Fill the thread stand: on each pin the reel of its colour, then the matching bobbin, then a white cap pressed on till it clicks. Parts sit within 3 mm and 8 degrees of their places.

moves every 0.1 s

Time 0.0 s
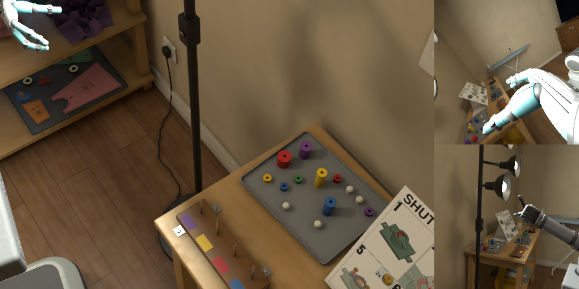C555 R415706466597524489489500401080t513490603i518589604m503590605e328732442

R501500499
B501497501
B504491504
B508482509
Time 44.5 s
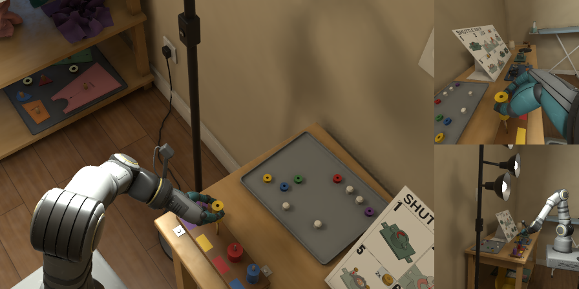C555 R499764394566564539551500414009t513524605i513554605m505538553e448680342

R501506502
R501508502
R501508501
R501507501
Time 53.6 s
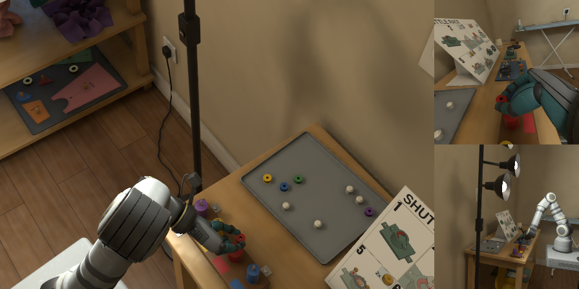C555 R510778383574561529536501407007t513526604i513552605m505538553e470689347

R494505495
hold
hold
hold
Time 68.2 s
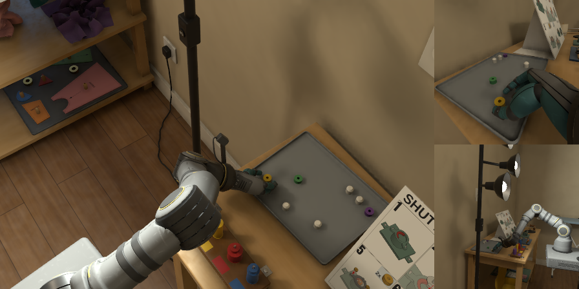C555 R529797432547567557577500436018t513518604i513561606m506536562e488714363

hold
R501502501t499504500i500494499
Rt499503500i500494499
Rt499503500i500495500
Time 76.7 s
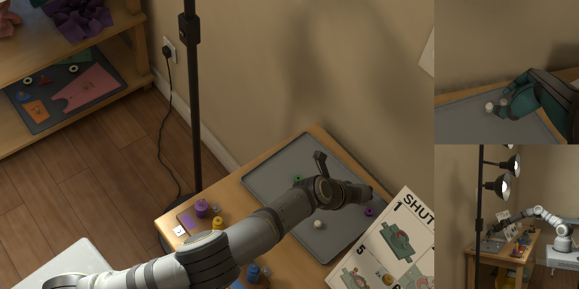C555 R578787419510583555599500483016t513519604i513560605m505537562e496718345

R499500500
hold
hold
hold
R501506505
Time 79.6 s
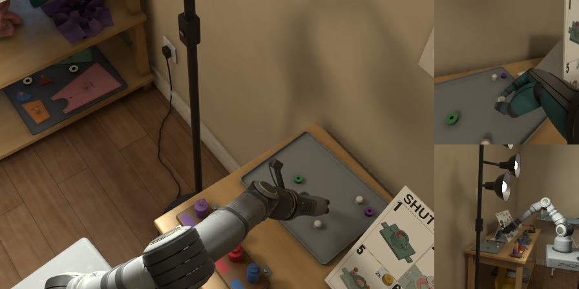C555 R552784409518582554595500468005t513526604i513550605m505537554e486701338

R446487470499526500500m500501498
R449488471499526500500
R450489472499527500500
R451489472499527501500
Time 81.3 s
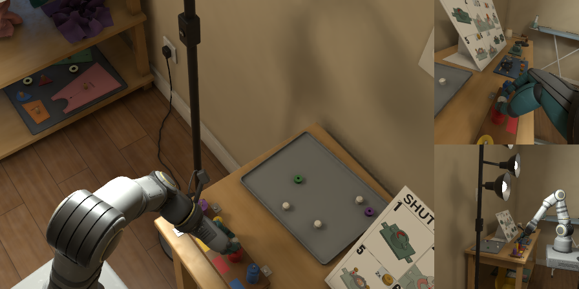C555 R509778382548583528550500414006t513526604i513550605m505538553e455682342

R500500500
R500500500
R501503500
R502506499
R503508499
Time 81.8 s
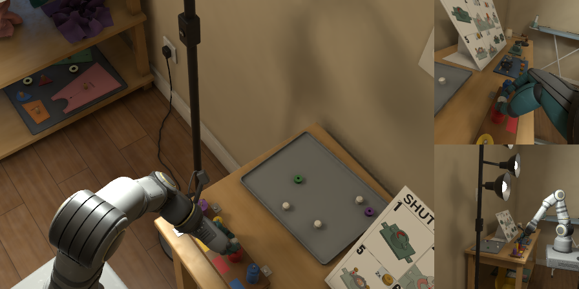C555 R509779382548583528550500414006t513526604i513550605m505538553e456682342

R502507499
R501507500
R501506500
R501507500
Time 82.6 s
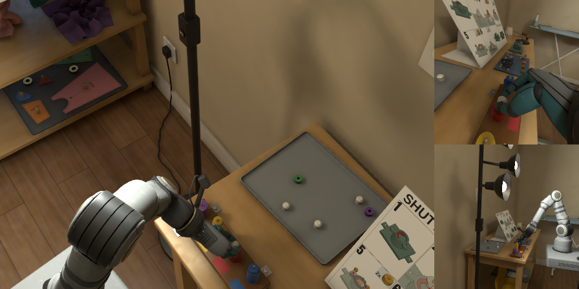C555 R509782382548583528550500414005t513526604i513550605m505538553e461684342

hold
R501502500t501517494i503484493m500499501
R501503500t502524490i505476489
R501505500t502525489i505476488
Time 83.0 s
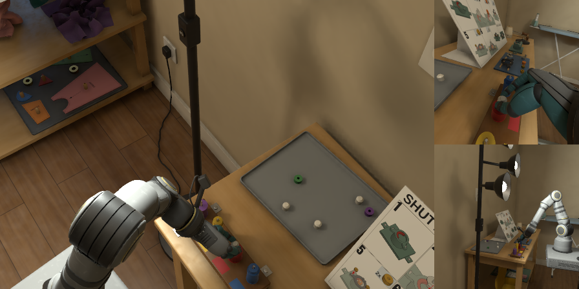C555 R509783382548583528550500414004t514527604i513549605m505537553e462684343

R500506500i504476488
R500508500m500501499
R500508500t501524490i505475488
R500508500
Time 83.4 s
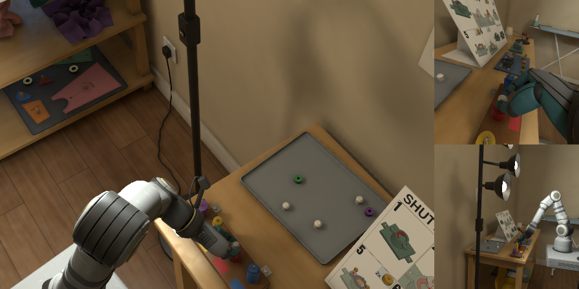C555 R509783382549583528550499414004t515527604i514550605m505538553e463685343

hold
R500502499
R498496498
R497494498
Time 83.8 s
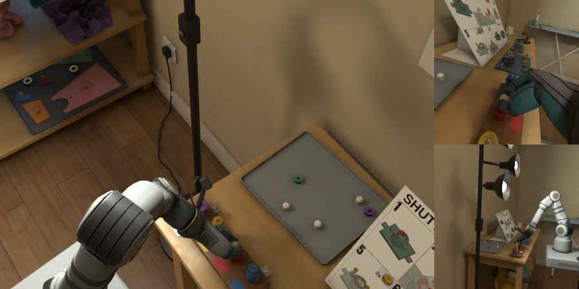C555 R510784382548583528550500414002t516528604i514547605m505538553e464685343

R497492498
hold
hold
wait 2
R497498498t500517493i504482492
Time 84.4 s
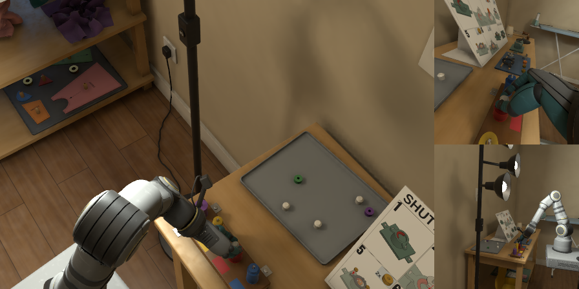C555 R510783382548583528551500414002t514528604i513548605m505538552e462685343

R497500498t500506498i501493498
R497501498t500499500i500501500
Rt500499500i500501500
Rt499499500i500501500
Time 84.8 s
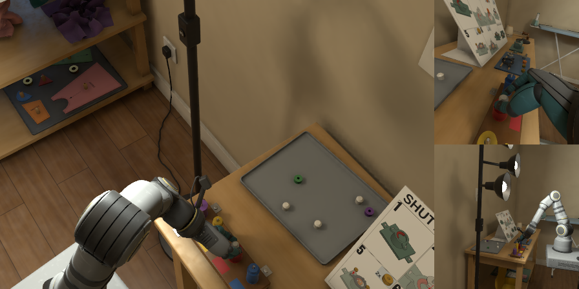C555 R509784382548583528550500414006t515526604i513551606m505538553e463685343

Rt499498500i500501500
Rt499495499i500505499m500500501
Rt498492500i500509499m500501503
Rt498494500m500499504
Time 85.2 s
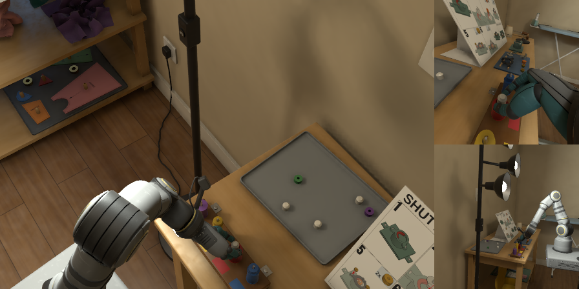C555 R509784382548583528550500414013t514521604i513556605m505538554e463685343

Rt499497501i500504500m500498506
R501499500m500499506
R504494501
R509490503500498500500m500500503
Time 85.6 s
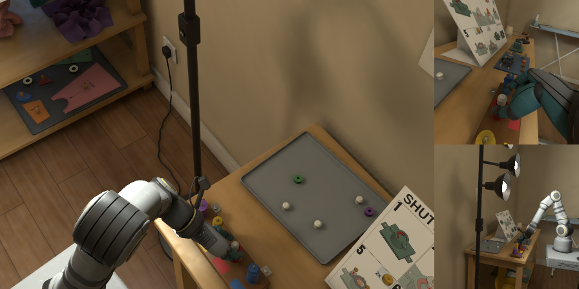C555 R509783382548583528550500414017t513518605i513560605m505537560e462685343

R520489506501495499500e497498493
R531491510502490498500
R543495514503485497500m500500501
R549498516504481497500
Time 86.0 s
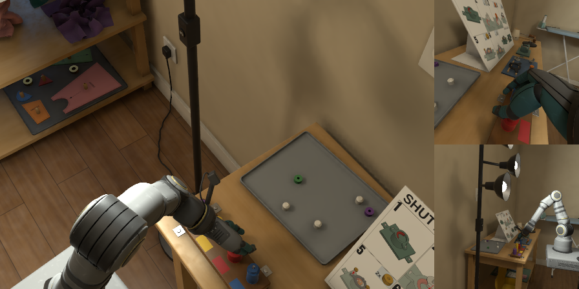C555 R517781385547582533557500418017t513518605i513560605m505537562e463684341

R552500517505479496500
R551502517505478496500
R550503516505477496500
R549504516505477496500e526515485
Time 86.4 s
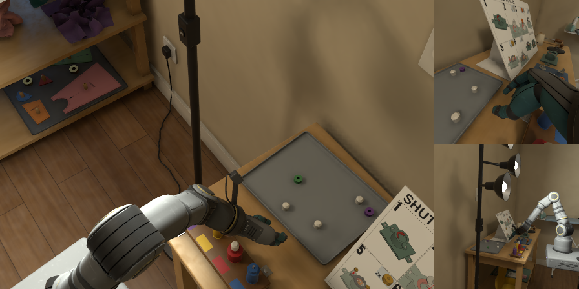C555 R532781391541578547574502433017t513518605i513560605m505537562e469687338

R548505515506477496500e529518482
R549505515506477496500
R551506516506476496500
R554507517505477496500
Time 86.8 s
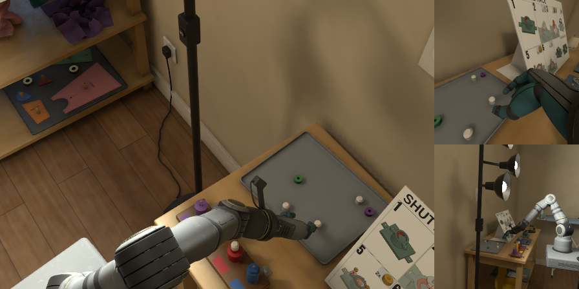C555 R547782397530574560589502454017t513518605i513560605m505537562e478693333

R559508518505479496500
R562508519504483497500
R562509519503488497500
R559510519
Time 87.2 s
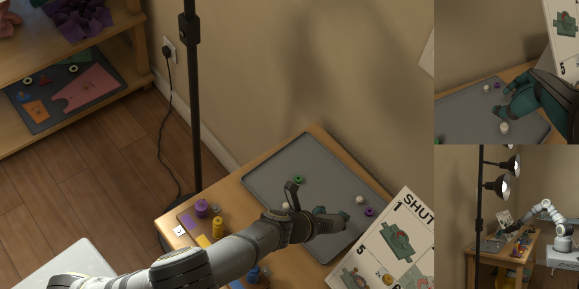C555 R565784404519570569596501472017t513518605i513560605m505537562e489705331

R551511517
R542510516
R529509513
R518508510500500500500
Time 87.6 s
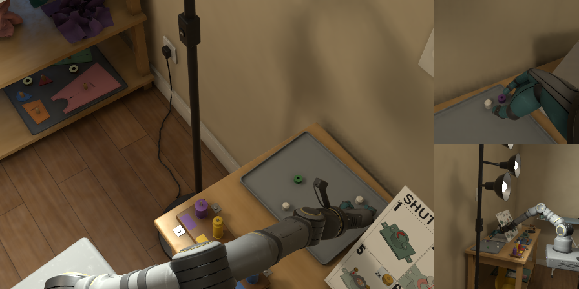C555 R579788409518569570597500475017t513518605i513560605m505537562e495714339

R509506507
hold
hold
hold
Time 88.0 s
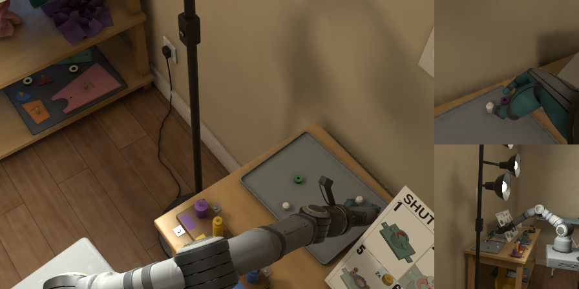C555 R582789411518570570597500475017t513518605i513560605m505537562e496716341

hold
R501505505
R503510511
R504516517
R505519519
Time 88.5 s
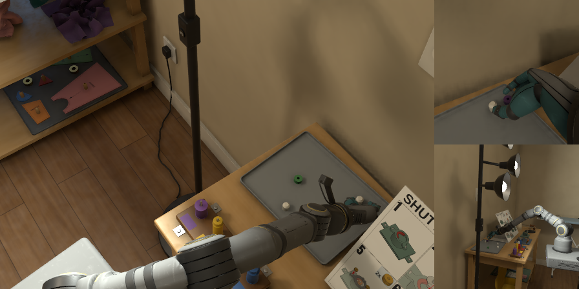C555 R582792413518570570597500475017t513518605i513560605m505537562e497718344

R504517516
R503514511t500504500i500499500
R502509506t500506500i500496500
R501505503
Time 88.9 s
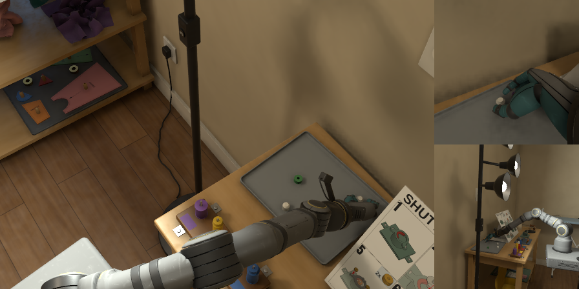C555 R583796417518570570597500475014t513521605i513559605m505537562e498723348

Rt499505500i499496500
Rt499504500i499496500
Rt500505500i500496500
Rt500505500i500496500
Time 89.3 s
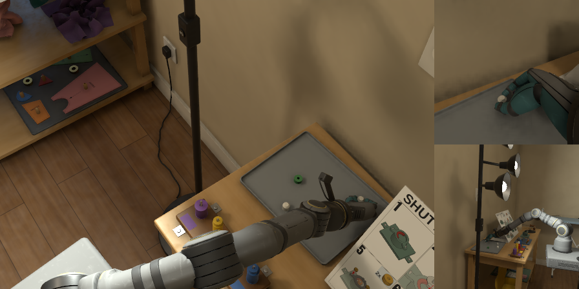C555 R583797418518570570597500475006t513526605i513554605m505537562e498724348

R500500500t500501500i500499500
Rt500505498i501495499m500500499
R500499500t501509497i502491497m500500497
R498494498t501511496i502489496
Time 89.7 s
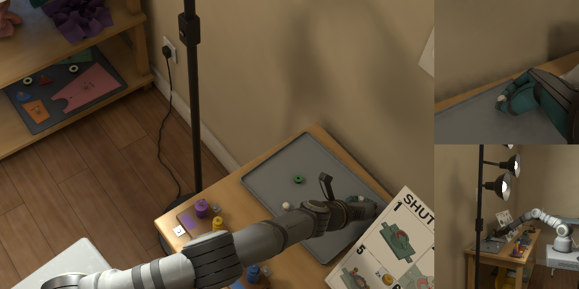C555 R583797418518570570597500475004t513528604i513553605m505537561e498724348

R494488496m500500497
R485482489t501511497i501490497m500500497
R475480482500501500500t500507498i500493498e492472470
R462477472t500505499i500496499m500500497e487464459
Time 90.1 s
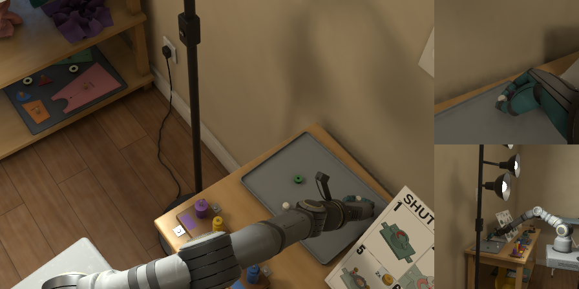C555 R580793415518569569597500474004t513528604i513553605m506537558e497719344

R452476466500502500500i501495499
R445476463500508500500t501507498i501493498m500500498
R444478463500516500500t501508498i501492498m500500498
R447482465500522500500t501509497i501491497
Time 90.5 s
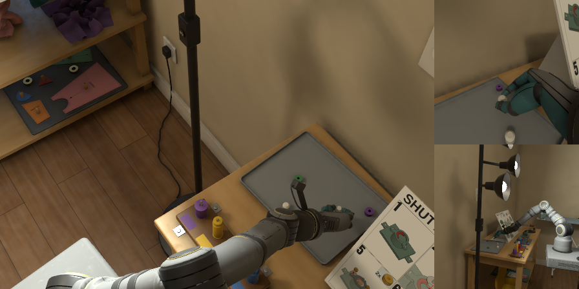C555 R565785404524569568595500467004t513528604i513553605m506537555e490705332

R451485468500525500500t501510497i501490497m500501498
R455487470500526501500t501511497e469469507
R457488472500527501500i502490497e471474509
R459489473499527501500
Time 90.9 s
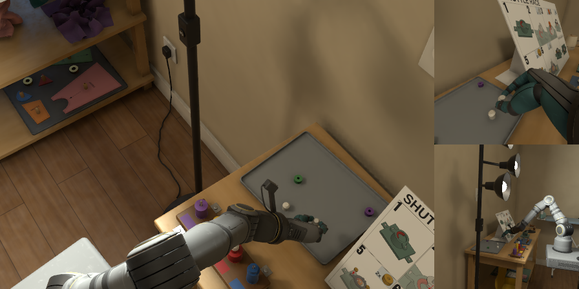C555 R551781394541569560582500443004t513528604i513553605m506538553e480694333

R460490474499527500500
R460490474499527500500
R460489475500527500500
R460489474500527501500
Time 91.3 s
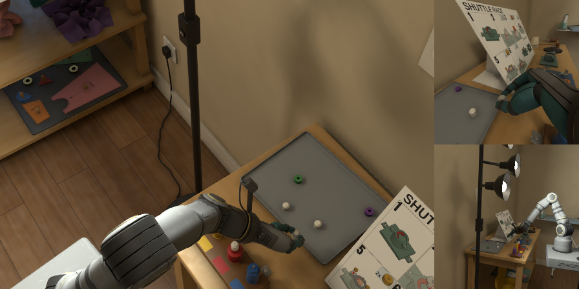C555 R539777385556569546563500422004t513529604i513553605m506538553e471689337

R459489474500527501500
R458490473500526501500
R458491473499524501500
R461494474499520500500e479492503
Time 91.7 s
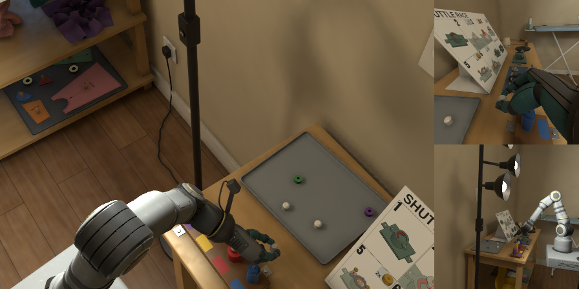C555 R527774376566569529540501408004t513529604i514553605m506538553e463684339

R466498477499516500500
R476502483500511500500
R486505489
R493505495
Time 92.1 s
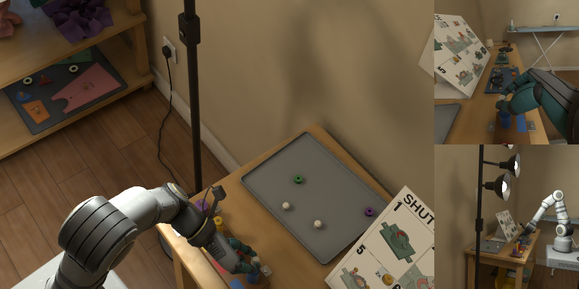C555 R518774370570569519527500404004t513529604i514553605m506538553e459683340

Rt501507498i500493498
Rt502504499i500496499
Rm500499501
Rm500499502
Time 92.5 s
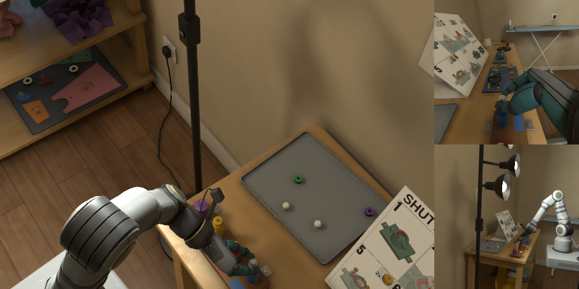C555 R517775369570569519526500403005t514528605i513553605m506538553e459683340

Rt500505499
R501500500
hold
hold
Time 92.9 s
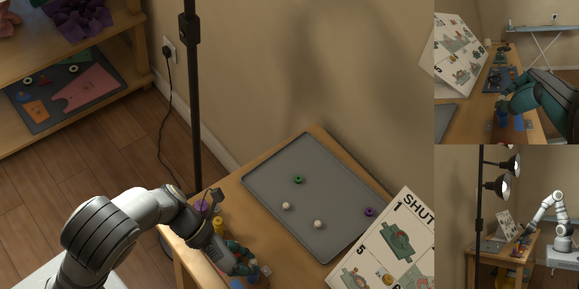C555 R517775369570569519526500403004t514528605i513553605m506537555e459683340

R502501500
hold
hold
hold
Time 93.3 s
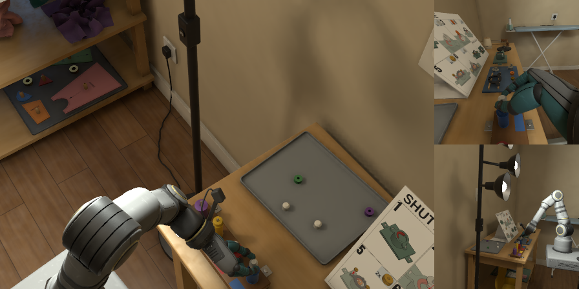C555 R518775369570569519526500403004t514528605i513553605m506537555e460683340

hold
R501501500
R501503501
R501505501
R501506501
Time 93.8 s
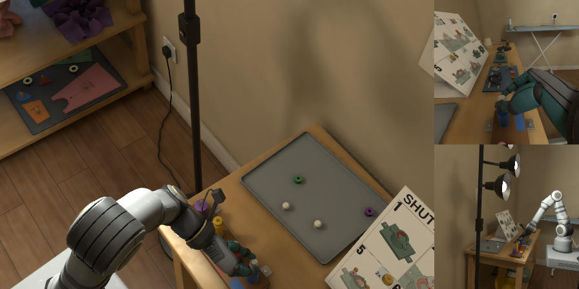C555 R518776369570569519526500403004t514528605i513553605m506537555e461684340

R501507500
R501506500
R501506499
R500506500
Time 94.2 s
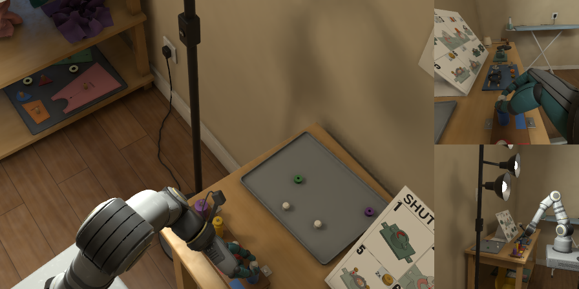C555 R518778369570569519526500403004t514528605i513553605m506537555e464685340

hold
hold
R501501500t499505498m500500501
hold
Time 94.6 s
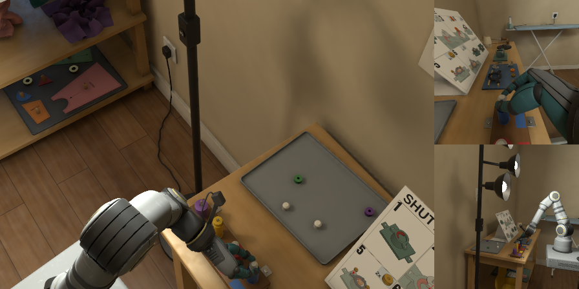C555 R518779369570569519526500403004t514528605i513553605m506537555e466686340

Ri501494499
Rt499506498i501493498
Rt500509497i501490497m500500499
R500501500t501516494i502484494
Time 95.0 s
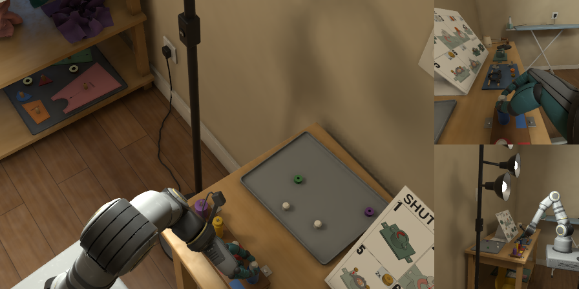C555 R518779369570569519526500403004t513528604i513553605m506537555e466686340

R500502500t502524490i504477490m500501499
R500504500t502525489i505475489m500501499
R500506500m500501498
R500507500
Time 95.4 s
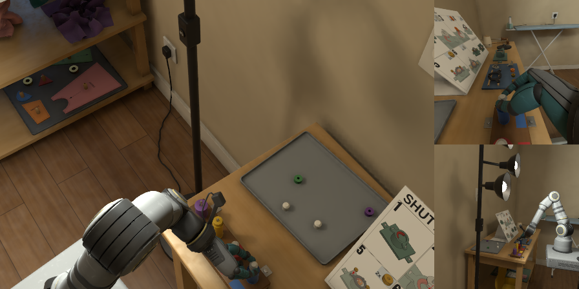C555 R518779369570569519526500403003t514529604i513552605m506538553e466686341

R500508500
R500507500
hold
R501501500
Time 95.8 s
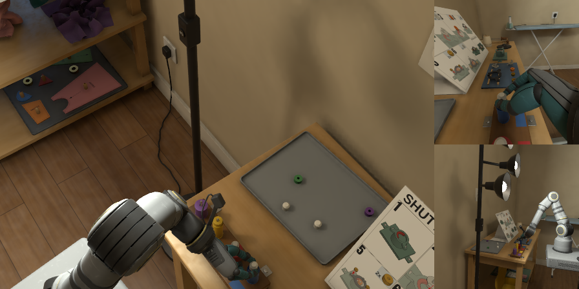C555 R518781369570569519526500403002t516529604i513551605m506538553e468687341

R501497500
R501494500
R501493500
R500493500
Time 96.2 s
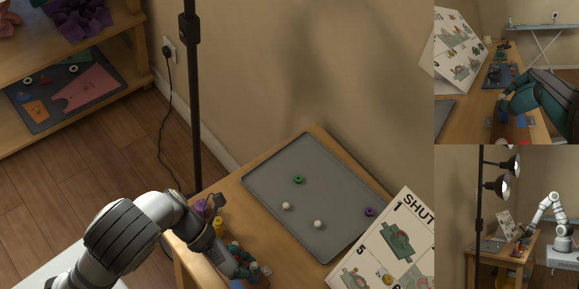C555 R518780369570569519526500403003t514529604i513552605m506538553e467686341

hold
hold
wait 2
R499498500t501513495i502487495
R499500500t501500500i500499500
